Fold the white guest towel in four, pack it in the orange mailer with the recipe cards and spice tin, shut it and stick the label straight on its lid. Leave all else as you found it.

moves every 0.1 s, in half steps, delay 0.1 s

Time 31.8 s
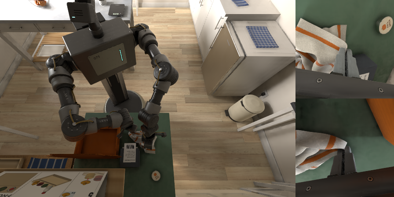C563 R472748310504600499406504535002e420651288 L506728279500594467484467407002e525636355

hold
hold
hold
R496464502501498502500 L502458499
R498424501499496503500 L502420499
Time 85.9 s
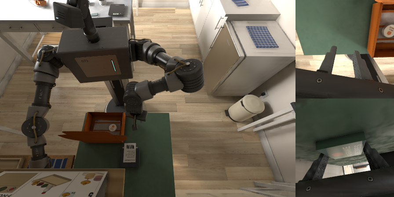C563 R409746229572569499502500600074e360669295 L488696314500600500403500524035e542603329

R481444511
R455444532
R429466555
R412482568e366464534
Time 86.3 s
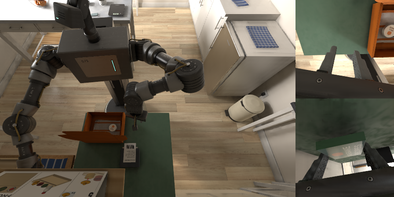C563 R403737233572570498502500600074e347661295 L488696314500600500403500524035e542603329

R411486568
R411488568
R411488568 L503500501
R412488568
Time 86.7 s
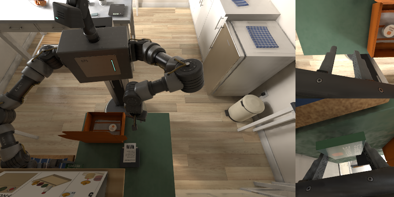C563 R383734248572570498502501600074e316654306 L488696314500600500403500524035e542603329

R411488570
R418488574504498498500
R426484577
R439478582506500499500
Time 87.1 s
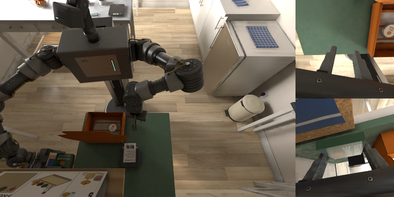C563 R366732263572569499502499600074e299650319 L488696314500600500403500524035e542603329

R450474587510500498500
R465470594513498499500
R475466598514498498500e452476562
R489462600514498498500e457476564
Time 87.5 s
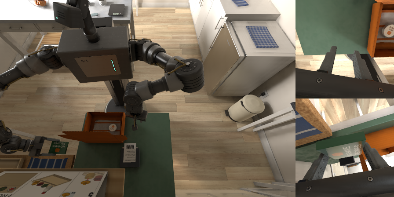C563 R358727279572569503502494600074e290647330 L488696314500600500403500524035e542603329

R499462602515498495500e463482566
R515466593512498497500
R528472584506498499500
R548480570501496502500
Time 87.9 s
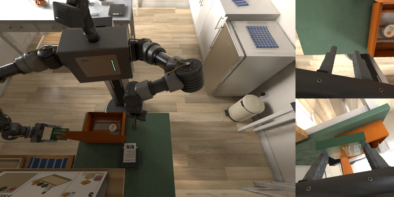C563 R359720299574567509501485599074e282643343 L488696314500600500403500524035e542603329

R565486558497498504500
R583494545494498505500
R595496537487498506500
R602500534486498507500
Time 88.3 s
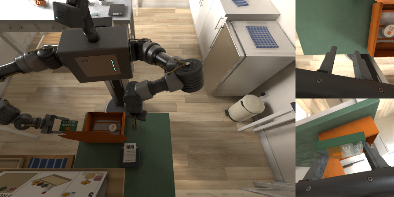C563 R373717310571570508500489599074e280644346 L488696314500600500403500524035e542603329

R605502530486498507500e539502429
R605508521488498503500
R604514511490500502500
R606522501495500503500
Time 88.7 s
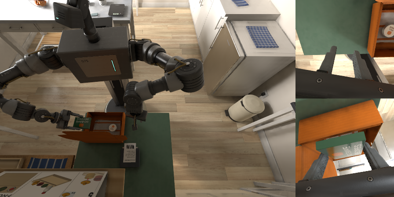C563 R397719316568573502499499600074e292646326 L488696314500600500403500524035e542603329

R600530493
R583546490
R558560492e561546456
R529572495
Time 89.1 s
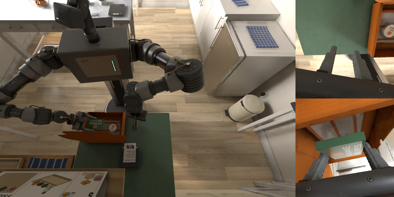C563 R415728314567574501499499600074e309655311 L488696314500600500403500524035e542603329

R510578498
R499570498
R497556499500500500516
R497530499
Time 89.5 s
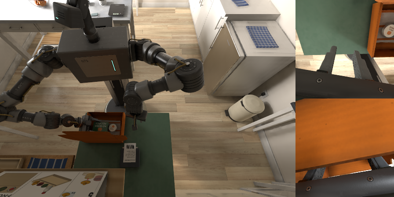C563 R416741314568574501499499600074e311663311 L488696314500600500403500524035e542603329

hold
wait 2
R500500500
hold
hold
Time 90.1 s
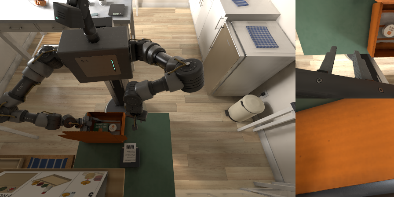C563 R416743314567574501499499600090e311665312 L488696314500600500403500524035e542603329

R500462500
R500424500e491444491
R500402500e489428490
R501404502e496430491
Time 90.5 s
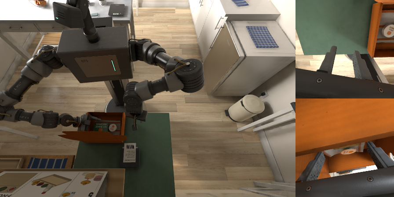C563 R416731314568574501499500600090e310657311 L488696314500600500403500524035e542603329

R503404501e497430493
R500412500500500500500e494432496 L500500500
R500444500
hold
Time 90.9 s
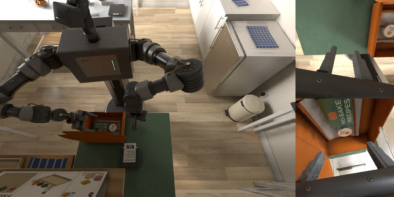C563 R416714314568574501499500600090e309644310 L488696314500600500403500524035e542603329

hold
R500500500
B499500500
B492500500
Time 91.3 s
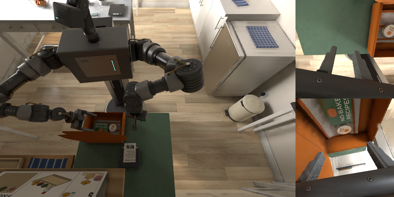C563 R416714314568574501499500600090e309644310 L488696314500600500403500524035e542603329

B479500499
B464500499
B451500498
B443500498
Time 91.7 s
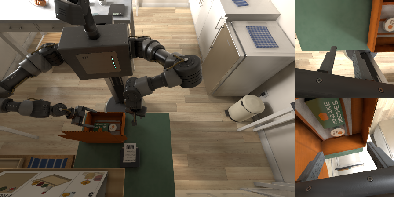C563 R414714323567574501499499600090e308644318 L486696323500600501403500525035e541603336

B438500497
B437500497
B442500497
B451500498
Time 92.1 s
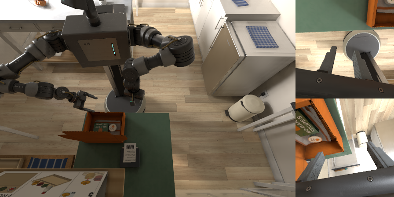C563 R410714352568574500500500600090e303644349 L482696352500600500403500525035e537603365

B462500499
B476500499
hold
hold
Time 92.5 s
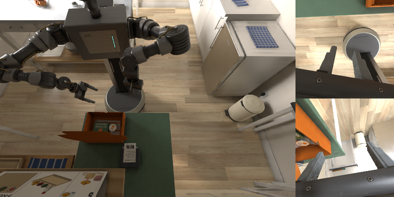C563 R408713364568574500500500600090e302644360 L480695363500600499403500526035e535603376

hold
hold
R500498504
hold
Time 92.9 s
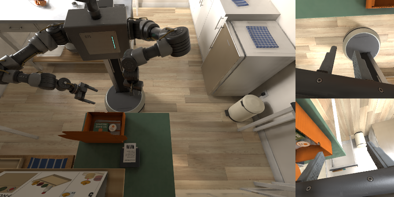C563 R409714362568574500500500600090e302644360 L481696362500600500403500526035e535603376

hold
hold
hold
hold
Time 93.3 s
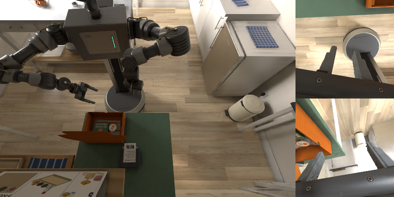C563 R409714362568574500500500600090e302644360 L481696361500600500403500526035e535603376

R483480468499500489487 L503490459494522507500
R466460432500500476474 L504480414489542514500
R455452409501500469500 L505476389486552518500
R455452409501500469472 L503476388486554518500e517508508
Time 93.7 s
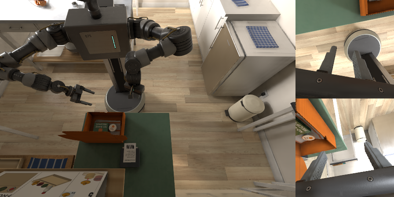C563 R404709354575566500500500600073e296644365 L481693351494600496410496543035e538604377

R458450409500500471500 L505476387486556518500e508506503
R459450413500500471487 L504476392486554518500e497508495
R463448411499500470500 L504476395486552518500e490510487
R466448410499500470496 L499478399486550518500e478508482
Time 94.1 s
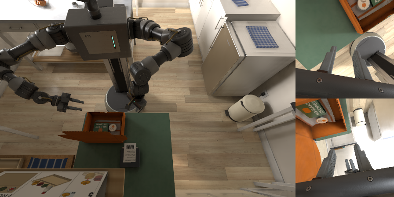C563 R396699335587549501500499600039e288645374 L482689328479597493434491574035e540606377

R473446409500500471500 L493480406486546518500e467506476
R478442406502500471500 L487482411487544515500
R486442409500500471500 L485482421488540512500
R492440409500500471500 L481484427490538511500
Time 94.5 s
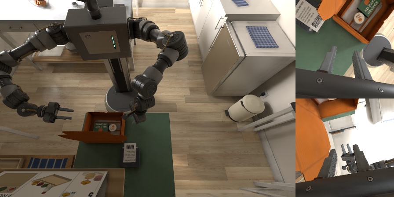C563 R390686314596528501499499600035e290647371 L480684308465593494465493593035e530608370

R498436406499500470500 L478484429491536513500
R500436405500502471500 L475486432491534513500
R500436405502502471500 L475488432490534511500
R499440414501500473500 L477488438491530509500
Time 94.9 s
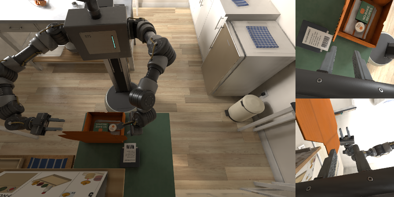C563 R389673295600508501499499600035e300653362 L475681293456590499490497599035e513611363

R500460445500500482500 L486492460494520505500
L495494485
R502496499499502498500
L502496504
